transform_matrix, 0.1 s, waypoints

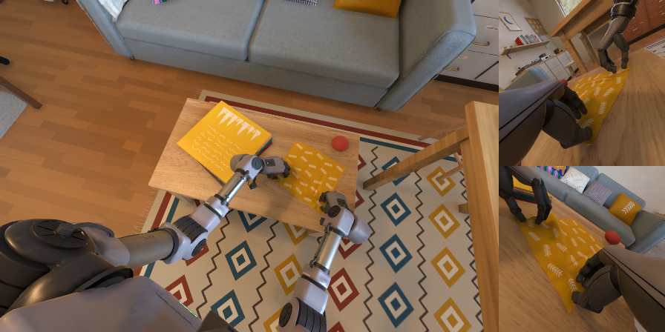R 518 -133 435, -3 12 -99, 90 43 3, 16, tips 16 31 124, 22 63 125, 5 61 124, -12 58 122, -30 59 110. L 522 79 440, 15 -30 -94, -71 63 -31, 24, tips 15 -29 124, 22 -67 125, 5 -67 125, -13 -67 122, -32 -68 110. Base. Camera 208 31 1299, 30 20 -93, 56 -83 0
right matrix: -0.426 0.904 -0.026 0.518 0.896 0.426 0.122 -0.133 0.121 0.029 -0.992 0.435; gripper: 0.016; thumb: 0.016 0.031 0.124; index: 0.022 0.063 0.125; middle: 0.005 0.061 0.124; ring: -0.012 0.058 0.122; little: -0.030 0.059 0.110
left matrix: -0.690 -0.708 0.150 0.522 -0.714 0.633 -0.298 0.079 0.116 -0.312 -0.943 0.440; gripper: 0.024; thumb: 0.015 -0.029 0.124; index: 0.022 -0.067 0.125; middle: 0.005 -0.067 0.125; ring: -0.013 -0.067 0.122; little: -0.032 -0.068 0.110
base: 0.000 0.000 0.000

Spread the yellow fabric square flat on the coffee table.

right matrix: -0.431 0.902 -0.016 0.515 0.894 0.429 0.128 -0.133 0.122 0.040 -0.992 0.433; gripper: 0.019; thumb: 0.015 0.029 0.124; middle: 0.005 0.062 0.124; little: -0.031 0.059 0.110
left matrix: -0.693 -0.708 0.136 0.507 -0.712 0.642 -0.286 0.079 0.115 -0.294 -0.949 0.435; gripper: 0.037; thumb: 0.012 -0.016 0.125; middle: 0.005 -0.066 0.126; ring: -0.012 -0.067 0.122
